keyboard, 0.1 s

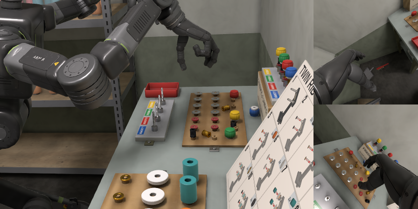R 86 342 1088, 1 100 0, 97 -1 23, 55, tips 15 11 124, 24 79 126, 6 83 125, -10 40 66, -21 39 60. L -79 312 1563, 0 100 0, -99 0 -12, 96, tips 15 12 123, 21 -106 124, 4 -106 125, -13 -107 122, -28 -104 102. Base. Camera 508, -3 39 92, 100 7 0

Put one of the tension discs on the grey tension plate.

R> a1 f21 s1 q2 x16 thumb 0 2 0
